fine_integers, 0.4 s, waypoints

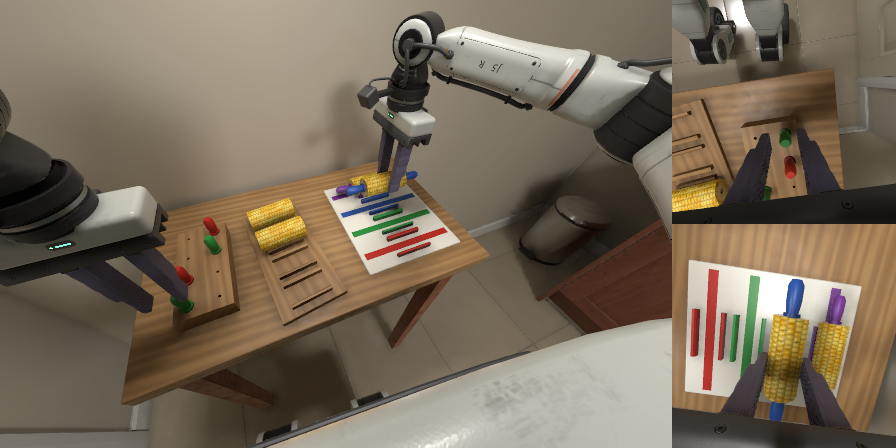R 530 -253 86, 0 1 -100, 99 11 0, 42. L 346 179 109, 0 0 -100, -10 99 0, 34. Base. Head -16 49. Camera 146 -21 422, 64 -18 -75, -27 -96 0
53009,-25301,8630,-20933,-23288,-114,4214,34623,17861,10913,1606,-31366,-38,3447,0,0,0,-2716,8480

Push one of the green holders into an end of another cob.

53387,-25782,8544,-20987,-23415,-108,3974,34603,17847,10929,1605,-31365,-29,3447,-1,0,-2,-2707,8480
